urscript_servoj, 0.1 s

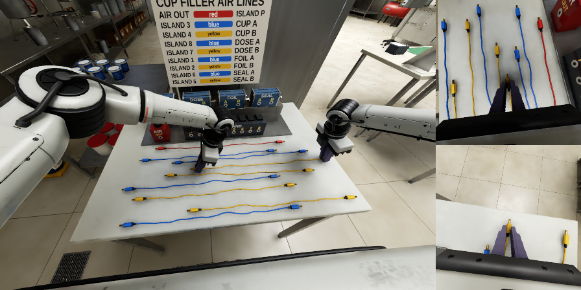R joints 91 63 -115 90 -108 76 -58, 462 -496 858, 0 -34 -94, -100 -1 0, 13. L joints 94 -5 -121 72 -81 81 -17, 462 42 858, 0 34 -94, 100 -1 0, 13. Torso joints 403. Base. Head -5 50. Camera 147 -7 1368, 64 -6 -77, -9 -100 0
servoj([1.5906, 1.1059, -2.0042, 1.5654, -1.8830, 1.3238, -1.0195]) # right
rq_move(230) # right
servoj([1.6393, -0.0791, -2.1150, 1.2503, -1.4199, 1.4120, -0.3003]) # left
rq_move(230) # left
set_torso([0.403])
set_base([0.000, 0.000, 0.0000])
set_head([-0.0943, 0.8719])

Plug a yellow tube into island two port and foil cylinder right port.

servoj([1.6415, 1.1238, -1.9839, 1.6229, -1.8875, 1.3675, -1.0905]) # right
rq_move(255) # right
servoj([1.6937, -0.0674, -2.0872, 1.2937, -1.4199, 1.4346, -0.3691]) # left
rq_move(255) # left
